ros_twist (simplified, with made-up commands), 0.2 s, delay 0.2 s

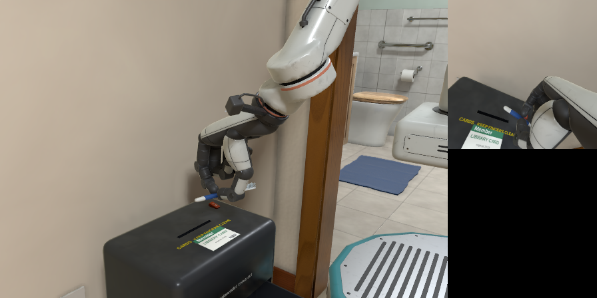R 434 397 528, 6 5 -100, 96 -28 4, 0, tips 25 53 154, 26 78 156, 9 62 99, -14 58 88, -30 57 79. Camera 41 955 825, 54 -79 -28, -82 -57 2

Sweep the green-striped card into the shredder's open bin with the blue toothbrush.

twist: {linear: {x: 0.049, y: 0.052, z: 0.020}, angular: {x: 0.24, y: -0.27, z: -0.62}}
gripper: {position: 0.000}
thumb: {thumb_x: 0.000, thumb_y: 0.000, thumb_z: 0.000}
index: {index_x: 0.000, index_y: 0.000, index_z: 0.000}
middle: {middle_x: 0.000, middle_y: 0.000, middle_z: 0.000}
ring: {ring_x: 0.000, ring_y: 0.000, ring_z: 0.000}
little: {little_x: 0.000, little_y: 0.000, little_z: 0.000}
